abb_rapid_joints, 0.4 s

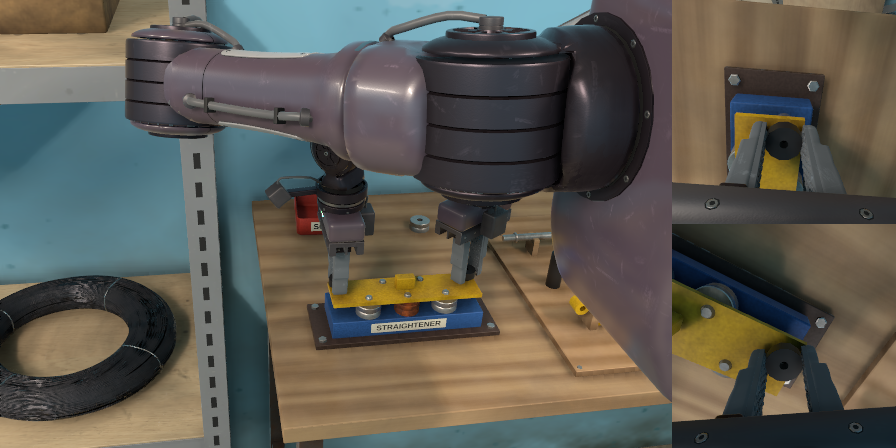R joints 99 -4 -129 80 -52 16 -33, 475 30 77, 0 0 -100, 48 -88 0, 27. L joints 80 44 -99 92 -74 -8 43, 487 221 77, 0 0 -100, 100 -6 0, 27. Torso joints 804. Base. Camera -343 430 656, 84 -21 -50, -22 -97 3
T_ROB_R: MoveAbsJ [99.5,-3.7,-128.8,79.6,-52.5,15.8,-33.3], vmax, fine, tool0;
T_ROB_R: g_MoveTo 26.6;
T_ROB_L: MoveAbsJ [79.8,44.1,-98.8,91.5,-74.3,-8.1,43.3], vmax, fine, tool0;
T_ROB_L: g_MoveTo 26.5;
Set_torso [804.4];
Set_base [0.0,0.0,0.0];

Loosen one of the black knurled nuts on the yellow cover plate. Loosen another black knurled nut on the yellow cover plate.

T_ROB_R: MoveAbsJ [98.9,-3.8,-129.0,78.9,-52.1,15.9,-85.0], vmax, fine, tool0;
T_ROB_R: g_MoveTo 0.0;
T_ROB_L: MoveAbsJ [77.9,43.7,-96.5,90.6,-75.3,-9.0,93.4], vmax, fine, tool0;
T_ROB_L: g_MoveTo 0.7;
Set_torso [806.8];
